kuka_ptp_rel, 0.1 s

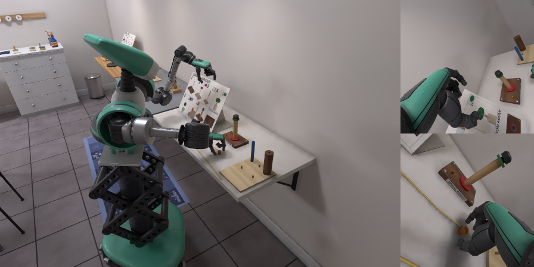R joints 97 19 -115 112 30 -72 84, 465 36 22, 22 -18 -96, 89 43 13, 24, tips 15 20 124, 15 74 125, 6 43 74, -10 40 66, -22 39 60. L joints 35 48 21 129 70 -99 4, 442 303 331, 31 -8 -95, -86 40 -31, 43, tips 15 -7 120, 15 -87 121, 6 -43 75, -10 -40 66, -21 -39 60. Torso joints 231. Base. Camera 299 -1115 840, 5 85 -52, 100 -8 -4

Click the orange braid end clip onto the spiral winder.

R: GRIP(17.1)
R: SET_thumb({thumb_x -0.1, thumb_y 3.1, thumb_z 0.0})
R: SET_index({index_x 0.1, index_y -2.0, index_z 0.0})
L: GRIP(44.0)
